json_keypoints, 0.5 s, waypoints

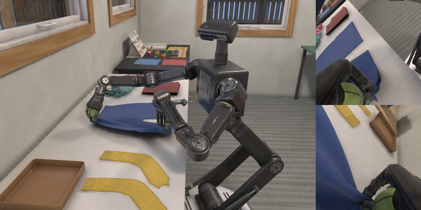R 679 -165 858, 24 -2 -97, 30 95 5, 2, tips 15 34 125, 21 49 125, 9 51 127, -12 48 122, -27 49 109. L 310 63 886, 0 3 -100, 30 95 3, 0, tips 10 -43 124, 19 -54 125, 3 -56 125, -13 -50 122, -28 -51 109. Base. Camera 588 1320 1534, -17 -91 -38, -98 18 0
{"right": {"points": [649.7, -162.1, 974.8, 675.3, -174.8, 857.8, 681.8, -154.3, 858.9], "thumb": [15.2, 33.7, 124.8], "index": [20.7, 49.4, 125.3], "middle": [8.6, 51.1, 126.6], "ring": [-12.5, 47.5, 122.2], "little": [-27.1, 48.9, 109.2]}, "left": {"points": [310.3, 59.5, 1006.1, 313.1, 72.6, 886.4, 307.1, 53.6, 885.9], "thumb": [10.3, -42.7, 123.5], "index": [18.7, -53.9, 125.2], "middle": [3.1, -56.3, 125.5], "ring": [-13.0, -50.1, 122.2], "little": [-28.0, -50.5, 109.4]}, "base": [0.0, 0.0, 0.000]}

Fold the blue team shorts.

{"right": {"points": [636.5, -189.8, 1009.0, 667.7, -198.7, 893.1, 673.7, -179.7, 895.0], "thumb": [19.5, 72.1, 105.4], "index": [18.9, 28.6, 114.8], "middle": [4.8, 37.8, 119.4], "ring": [-12.4, 47.1, 122.0], "little": [-27.5, 49.7, 109.2]}, "left": {"points": [296.3, 12.6, 1065.6, 299.8, 28.1, 946.3, 293.7, 9.1, 945.3], "thumb": [20.1, -76.6, 105.0], "index": [19.9, -34.7, 116.3], "middle": [4.7, -43.7, 119.9], "ring": [-12.4, -48.5, 122.0], "little": [-27.7, -50.5, 109.4]}, "base": [0.0, -0.1, 0.000]}
